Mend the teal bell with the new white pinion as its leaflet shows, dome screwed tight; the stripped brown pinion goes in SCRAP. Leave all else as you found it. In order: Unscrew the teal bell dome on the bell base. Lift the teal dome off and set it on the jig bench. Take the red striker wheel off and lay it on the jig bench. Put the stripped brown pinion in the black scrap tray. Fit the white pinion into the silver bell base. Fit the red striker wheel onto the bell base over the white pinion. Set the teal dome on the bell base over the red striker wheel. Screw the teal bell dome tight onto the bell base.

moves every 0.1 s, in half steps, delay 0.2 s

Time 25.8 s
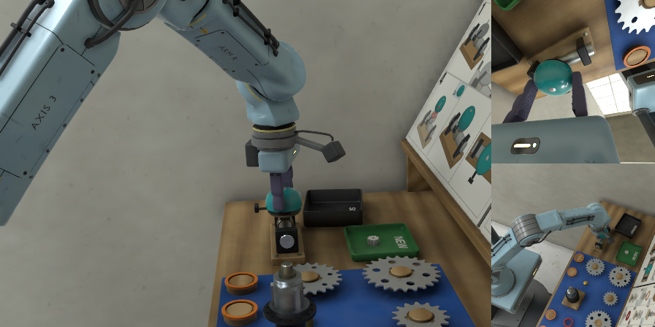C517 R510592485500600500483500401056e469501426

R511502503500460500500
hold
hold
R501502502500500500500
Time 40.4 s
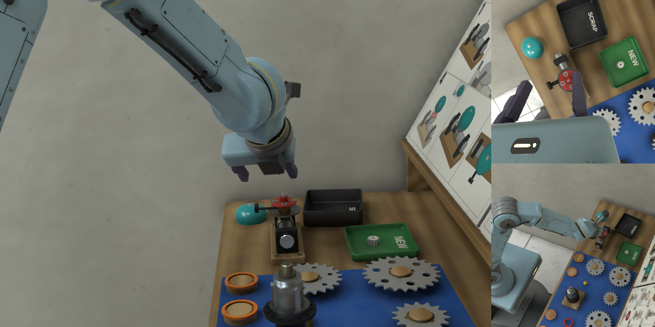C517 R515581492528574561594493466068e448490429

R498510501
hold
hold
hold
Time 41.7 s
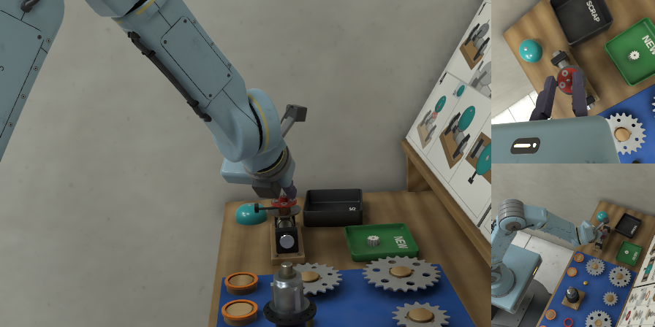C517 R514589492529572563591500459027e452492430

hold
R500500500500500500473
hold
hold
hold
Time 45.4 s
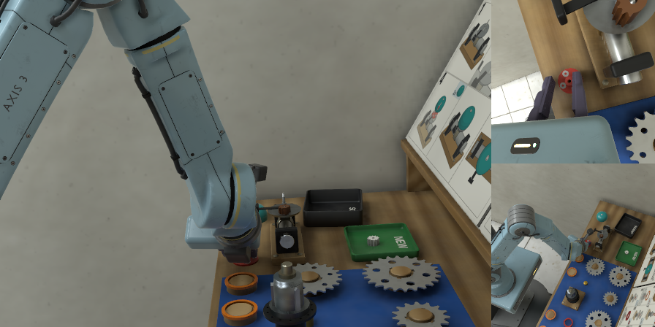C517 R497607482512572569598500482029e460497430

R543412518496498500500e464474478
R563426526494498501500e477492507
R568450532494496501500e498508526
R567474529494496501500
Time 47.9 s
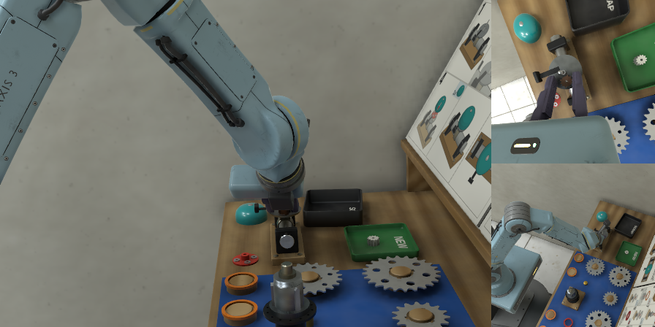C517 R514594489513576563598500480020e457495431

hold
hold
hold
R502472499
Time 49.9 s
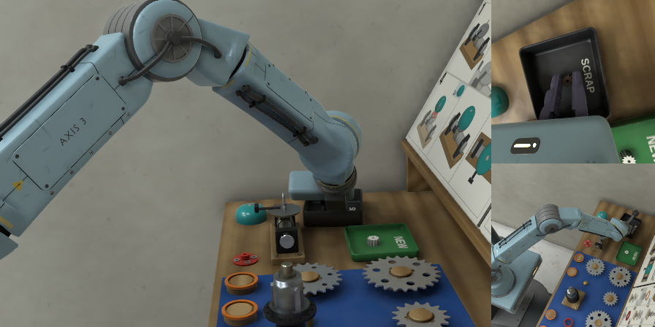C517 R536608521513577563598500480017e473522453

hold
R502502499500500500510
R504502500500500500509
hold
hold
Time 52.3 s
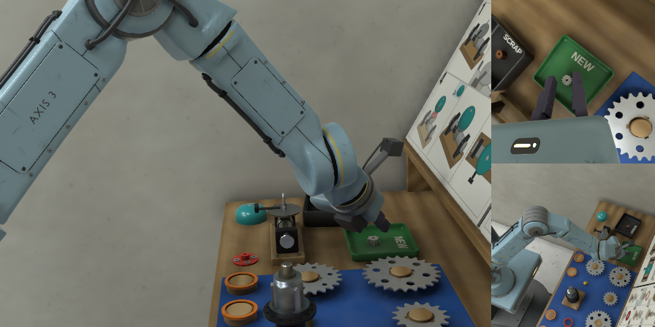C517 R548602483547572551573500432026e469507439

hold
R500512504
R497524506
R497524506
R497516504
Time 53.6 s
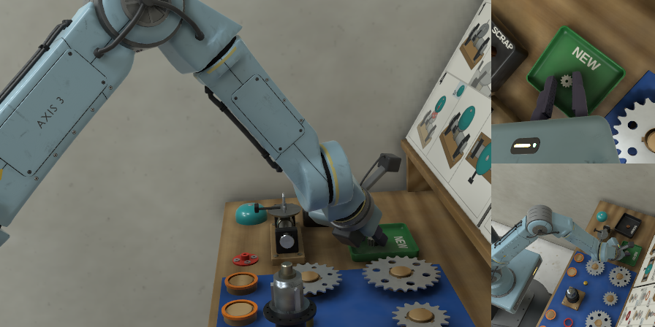C517 R547608485547572551573500432025e470511443

hold
hold
hold
hold
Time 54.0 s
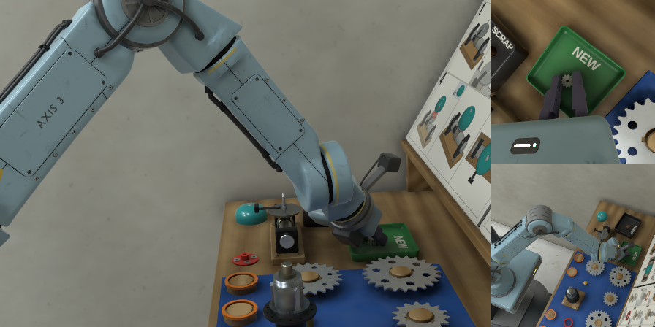C517 R547608485547572551573500432017e470511443

hold
R498474501500498500500
R494446501501496502500
R474424502499488503500
R454420506497476504500
R430426509496468502500
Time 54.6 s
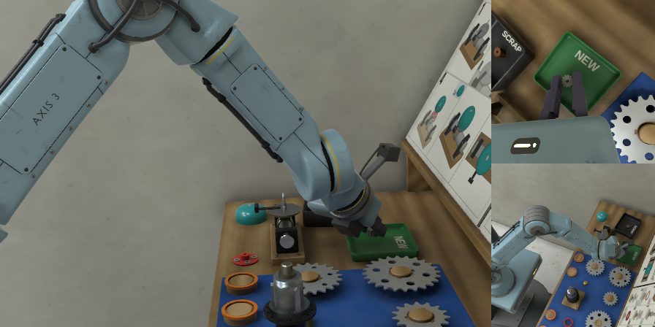C517 R547602485546572552574501433017e469507440

R415438510496460500500
R401454513499456498500
R400470511502454499500
R417492509503460501500
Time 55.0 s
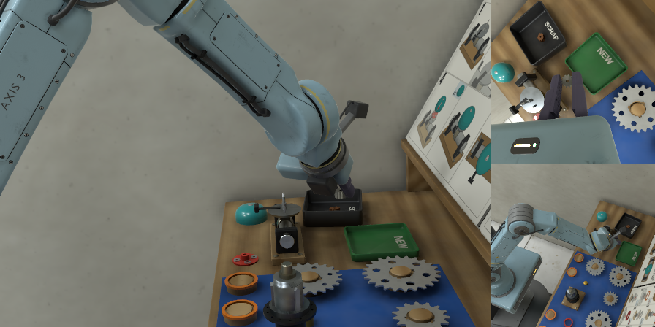C517 R533586487533574559587500451017e459496431

R438510507504470503500
R464518505503482501500
R489516501
hold
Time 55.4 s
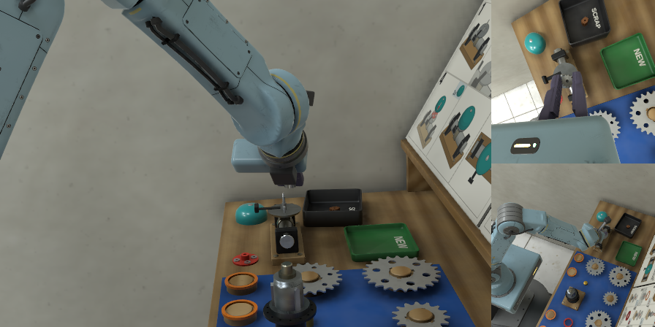C517 R515584489515573567597500478017e454491426

R500504500
hold
hold
hold
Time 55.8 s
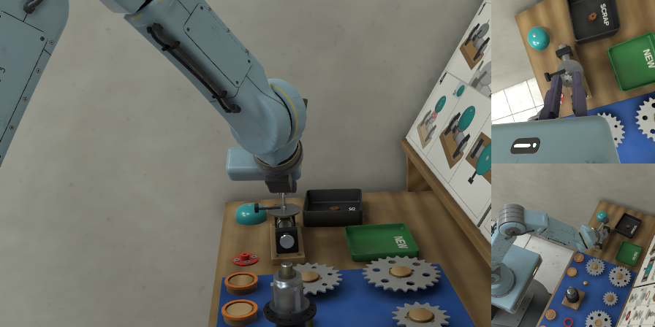C517 R514586489514572568598500480017e455492426

R500504500
R498512501
R498520501
R500522500
R500516500
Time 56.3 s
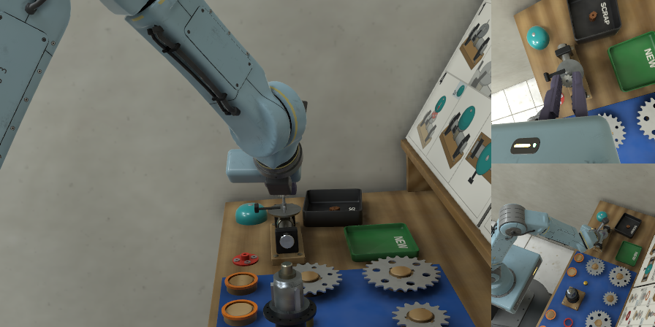C517 R514586489514572568598500480017e456493426

R500506500
hold
hold
hold
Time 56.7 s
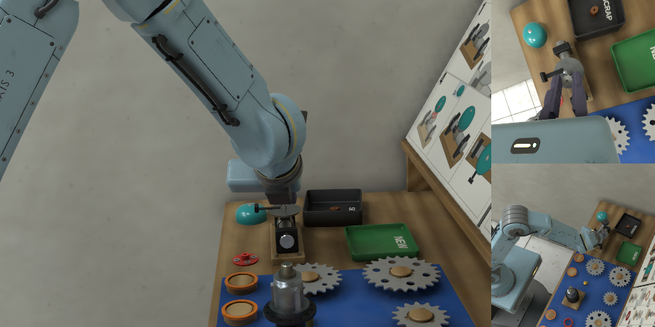C517 R513590490514572568598500480017e458494427

R502500499
hold
R500502500
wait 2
R500506500
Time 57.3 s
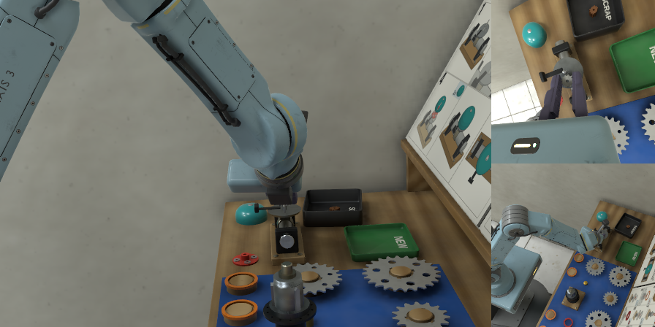C517 R514590489514572568598500480017e458494427

R500512500
R500516500
R500516500
R499510498
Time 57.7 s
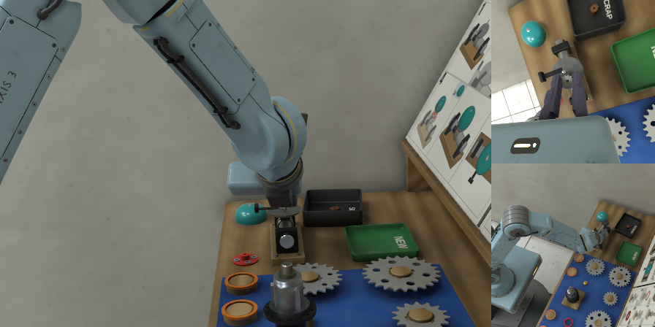C517 R514592489514572568598500480017e459494427

hold
hold
R500502500
R500502500500500500510
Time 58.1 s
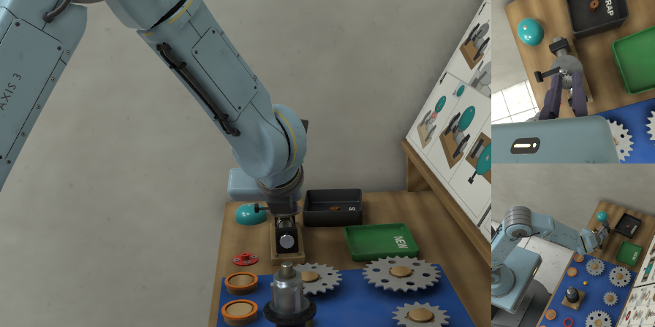C517 R514594489514572568598500480017e460495428

R502502499
R502502499
hold
hold
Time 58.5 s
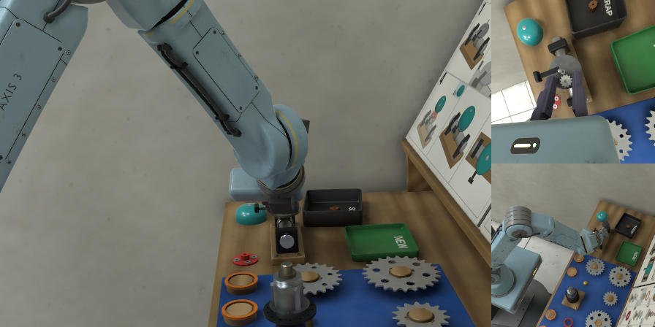C517 R514594489514572568598500480026e460495428

R498474501
R496452500
R479462490500500500500
R459494481
R440526470500498500500
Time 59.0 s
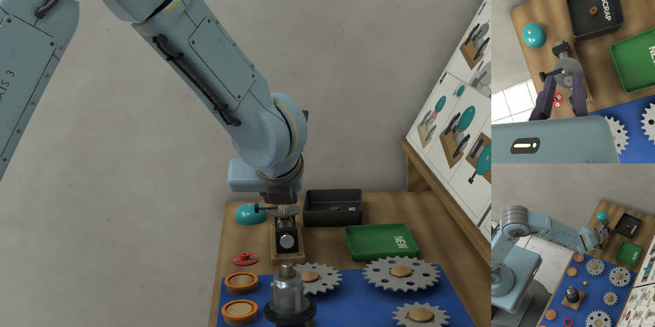C517 R514588489514572568598500480027e457493426

R431552466e496496500
R449564475500498500500e512510514
R471560488
R490542494
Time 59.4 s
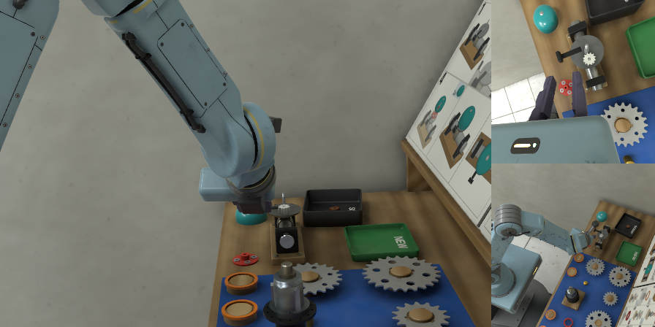C517 R502593484513572568598500481027e453490424

R497520499
R498508501
hold
R500500500
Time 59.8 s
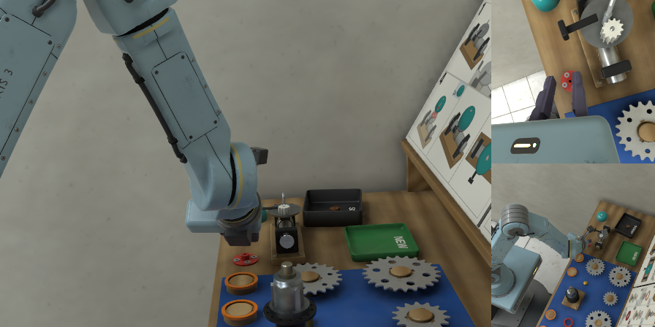C517 R498602482513572568598500482027e457494427

hold
hold
hold
R499510498
R496522497
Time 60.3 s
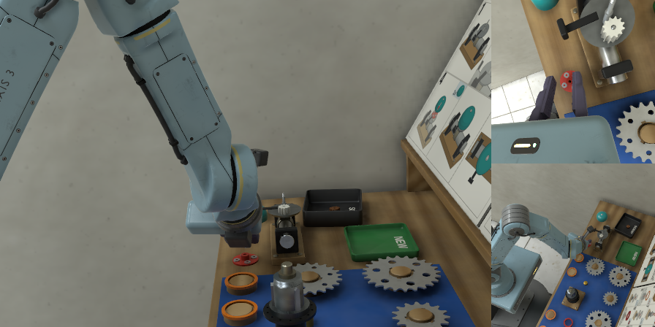C517 R498602482513572568598500482027e458494428

R496522497
R496516500
R496512502
R498510501
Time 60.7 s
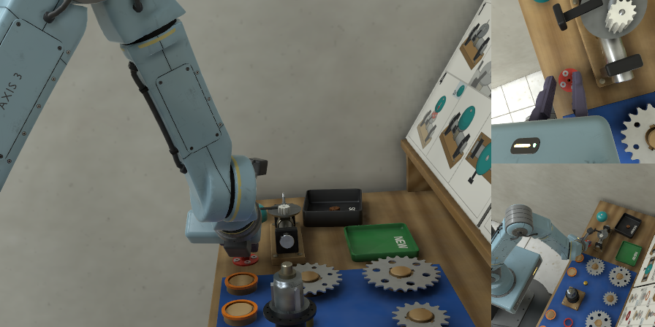C517 R497606482513572568598500482027e460496429

R500506500
hold
hold
hold
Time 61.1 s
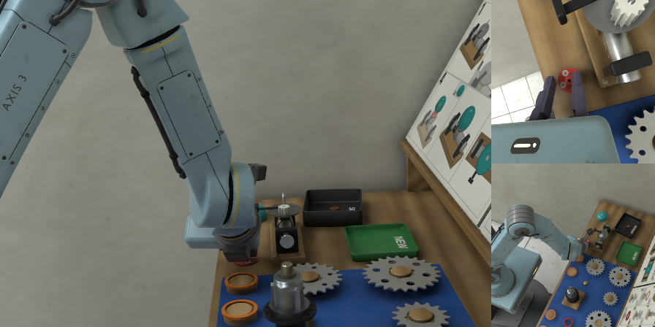C517 R497608482513572568598500482027e461497430

R500500500500500500473
hold
hold
hold
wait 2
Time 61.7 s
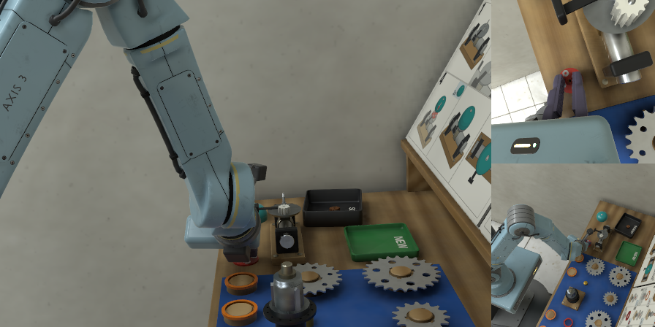C517 R497608482513572568598500482012e461497430

hold
hold
R501472502
R506442503500502500500
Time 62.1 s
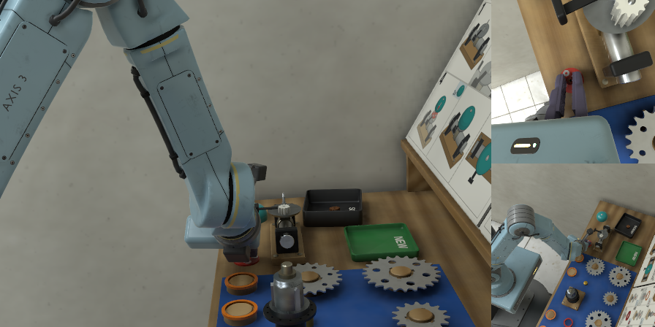C517 R497608482513572568598500482011e461497430

R517414511500506500500
R532406522498512501500
R550408535500518500500
R560426541501522502500
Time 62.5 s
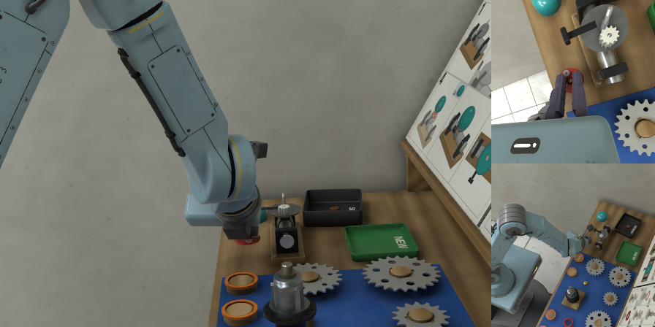C517 R499597483514572568598500480011e454491425

R556464539501520502500
R541496528502516499500
R523512515
R506514503
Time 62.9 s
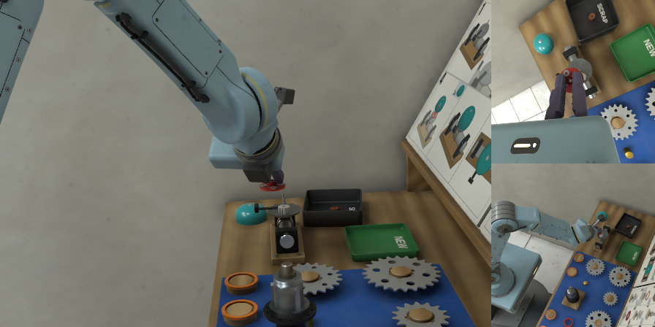C517 R510581491523572565594501466011e449489425

R499510498500502500500
hold
hold
R500500500
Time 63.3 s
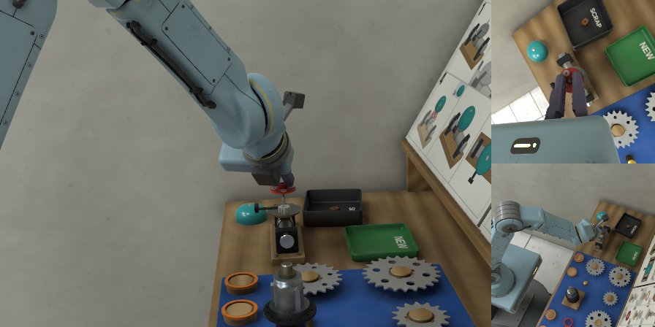C517 R513584492526572565593500462011e451490427

hold
hold
R501500502
R501502502
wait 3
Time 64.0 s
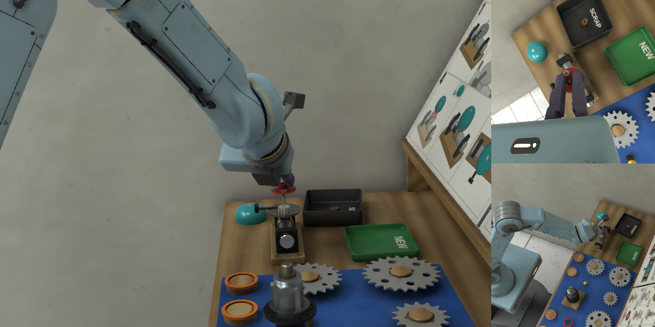C517 R513584493526572564593500462011e452490427

R500506500
R500514500
R500516500
R500516500
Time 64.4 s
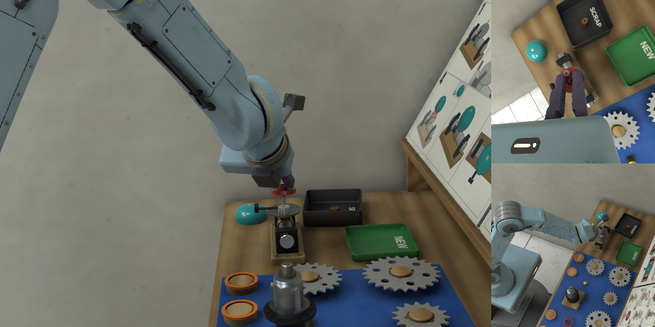C517 R513585493526572564593500462011e452491427

R500518500
R500516500
R500508500
hold
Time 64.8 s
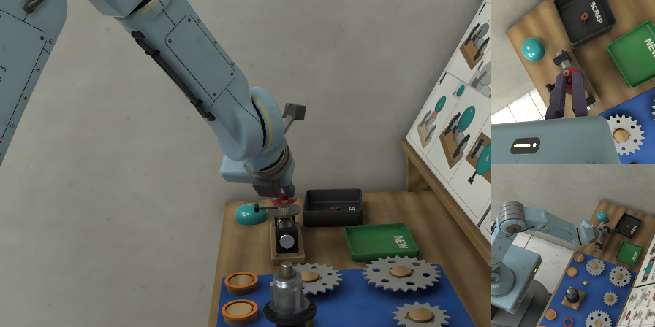C517 R513589493526572564593500462011e454492428

R500502500
hold
hold
R502502499500500500513
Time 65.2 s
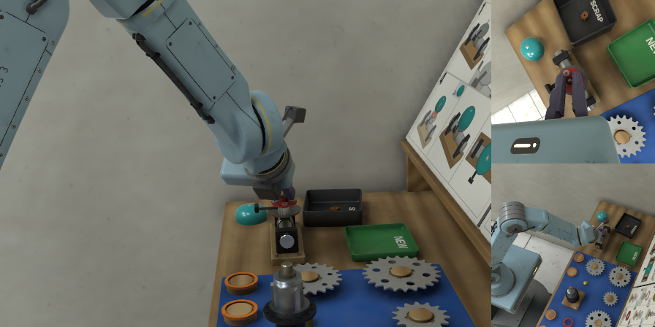C517 R513589493526572565593500462011e454492429

hold
hold
hold
hold
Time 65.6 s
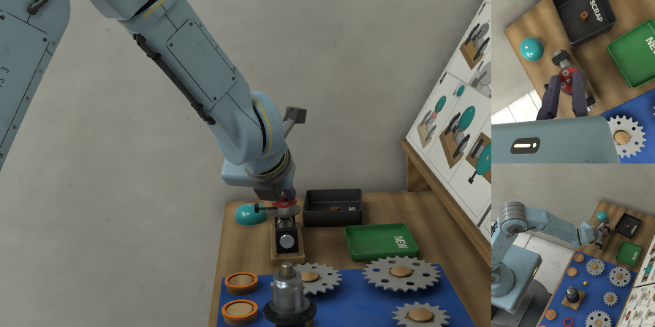C517 R514590493526572565593500462020e455493429

R502500499
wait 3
R500484500500500500540
R498472501496496497540
R496474505485480488540
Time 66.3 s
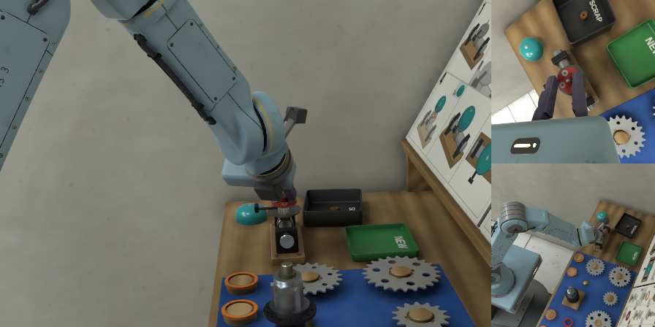C517 R514590492526572565593500462024e455493429

R494486510472462476540
R495494512467458474500e470502538
R494494514468460481500e463506555
R493496517467460483500e468510552
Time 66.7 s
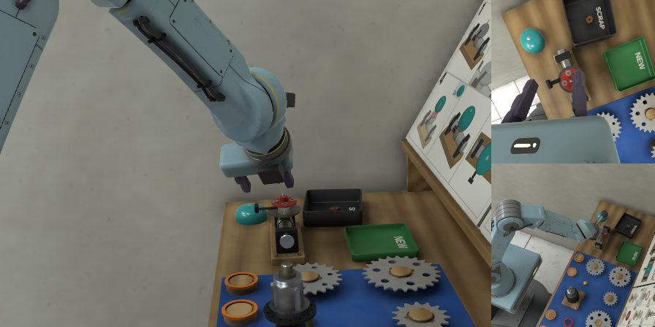C517 R513585494523578558597485481065e451491428

R493500517463456485500
R490500519460452487500
R490500523457446491500
R487504527456440493500
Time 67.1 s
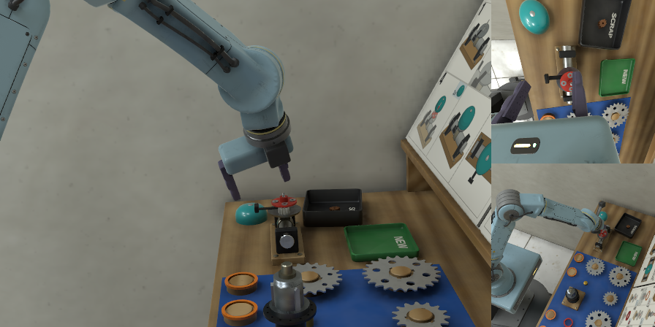C517 R511584497516589542595474519072e445493439

R487506531455432496500
R483506536457426500500
R480508540464418500500
R476510544474408502500
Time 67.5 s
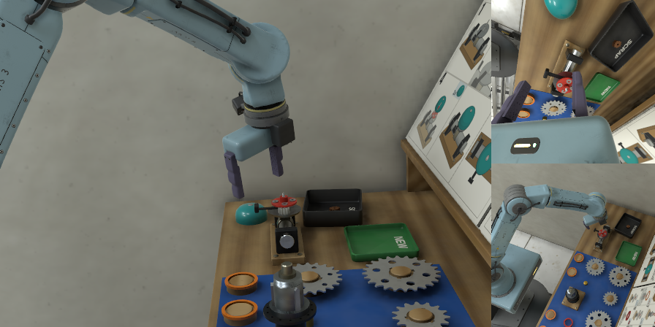C517 R509584503506599516573485567072e445499450

R471510544485400501500
R466512547494396501500
R461514547500392500500
R462516544500392500500
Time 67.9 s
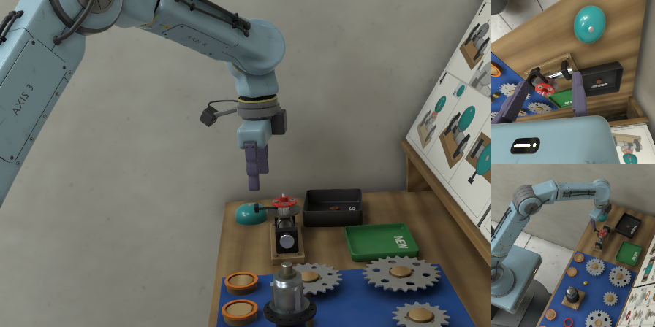C517 R503586513500600500510500600072e450507458

R460518536500390500500
R461524529503390501500
R464528518503392501500
R470532507500392500500
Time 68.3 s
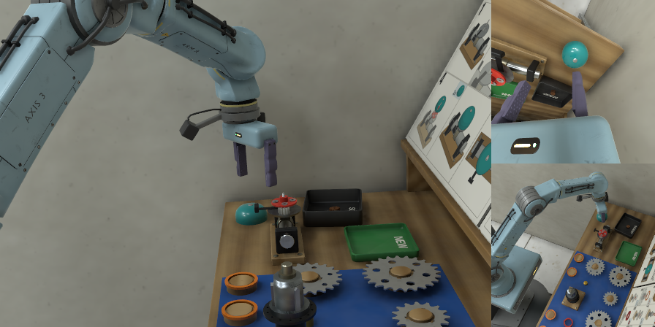C517 R495590522500600499434500575072e452510459

R479532498502402499500
R491528491502420499500
R497522490500448500500
R497518495500478500500
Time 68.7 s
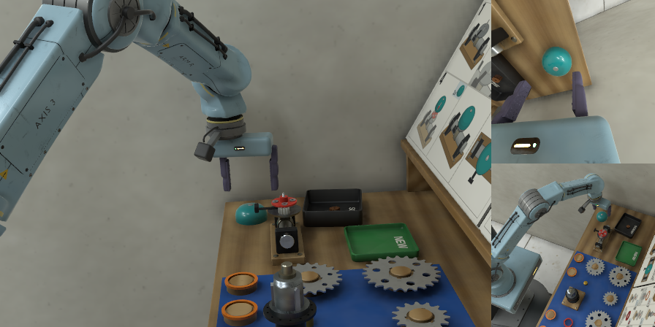C517 R490597523500600500400500508072e456511458

R499512498
R502506499500500500500
hold
R500500500
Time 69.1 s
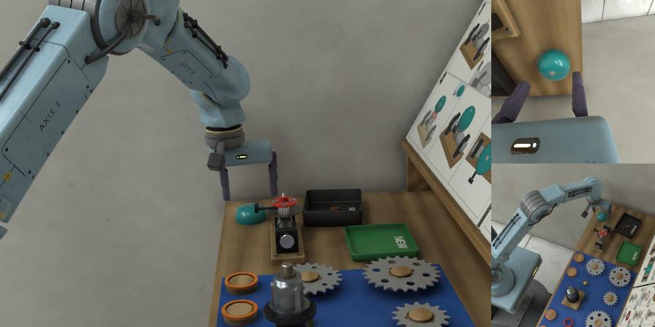C517 R489600522500600500400500491072e458512457

hold
hold
R502512499
R503524501
R504532500
